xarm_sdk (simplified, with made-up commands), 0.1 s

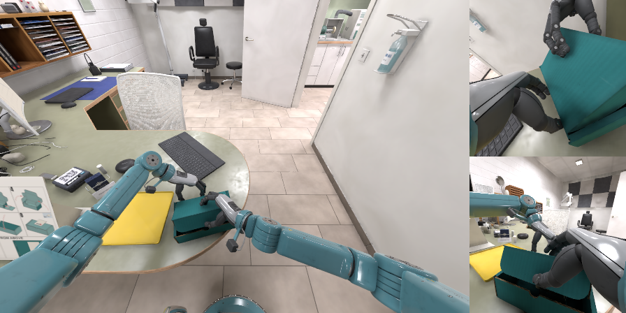R 394 102 866, 4 75 -66, 90 26 35, 53, tips 15 12 124, 21 79 125, 4 81 125. L 490 179 806, -21 -7 -98, -34 94 0, 60, tips 15 -9 124, 21 -84 125, 4 -84 125. Base. Camera 146 1 1376, 72 1 -70, 1 -100 0
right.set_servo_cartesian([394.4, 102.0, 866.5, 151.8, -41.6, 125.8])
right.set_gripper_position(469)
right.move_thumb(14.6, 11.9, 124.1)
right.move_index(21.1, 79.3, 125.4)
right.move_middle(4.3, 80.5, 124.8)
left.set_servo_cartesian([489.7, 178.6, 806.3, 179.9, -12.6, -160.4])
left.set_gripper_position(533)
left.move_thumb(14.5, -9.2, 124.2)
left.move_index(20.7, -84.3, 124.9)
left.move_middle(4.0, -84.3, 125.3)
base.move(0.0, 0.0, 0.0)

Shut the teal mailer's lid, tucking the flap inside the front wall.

right.set_servo_cartesian([400.2, 102.5, 851.3, 150.8, -41.4, 126.0])
right.set_gripper_position(350)
right.move_thumb(12.9, 16.5, 124.0)
right.move_index(21.1, 78.4, 125.4)
right.move_middle(3.6, 79.1, 124.7)
left.set_servo_cartesian([489.7, 178.5, 806.1, 179.9, -12.6, -160.4])
left.set_gripper_position(542)
left.move_thumb(15.2, -8.6, 124.2)
left.move_index(20.9, -85.0, 124.8)
left.move_middle(4.1, -84.4, 125.4)
base.move(0.1, 0.0, 0.0)
